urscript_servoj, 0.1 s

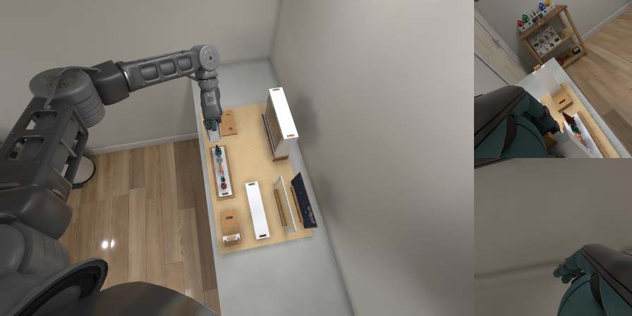R joints 100 3 0 118 0 -71 1, 303 -250 1200, 93 -5 36, -36 0 93, 96, tips 15 -12 123, 21 106 124, 4 106 125, -13 107 122. L joints 72 46 -89 68 115 -93 -121, 505 299 277, -1 0 -100, 77 64 -1, 13, tips 16 -32 124, 24 -61 125, 6 -60 125, -10 -43 56. Torso joints 706. Base. Head 29 68. Camera 209 27 915, 32 18 -93, 48 -88 0
servoj([1.7510, 0.0504, -0.0036, 2.0640, -0.0060, -1.2307, 0.0107]) # right
rq_move(0) # right
set_thumb([0.015, -0.012, 0.123]) # right
set_index([0.021, 0.106, 0.124]) # right
set_middle([0.004, 0.106, 0.125]) # right
set_ring([-0.013, 0.107, 0.122]) # right
servoj([1.2530, 0.7994, -1.5595, 1.1904, 2.0138, -1.6200, -2.1112]) # left
rq_move(220) # left
set_thumb([0.016, -0.032, 0.124]) # left
set_index([0.024, -0.061, 0.125]) # left
set_middle([0.006, -0.060, 0.125]) # left
set_ring([-0.010, -0.043, 0.056]) # left
set_torso([0.706])
set_base([0.000, 0.000, 0.0000])
set_head([0.5042, 1.1947])

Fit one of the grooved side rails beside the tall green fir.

servoj([1.7526, 0.0503, -0.0035, 2.0619, -0.0058, -1.2303, 0.0106]) # right
servoj([1.1964, 0.7344, -1.5825, 1.0773, 1.9939, -1.5679, -2.1863]) # left
rq_move(255) # left
set_thumb([0.017, -0.045, 0.120]) # left
set_index([0.023, -0.055, 0.123]) # left
set_middle([0.006, -0.054, 0.123]) # left
set_base([0.000, 0.000, -0.0002])
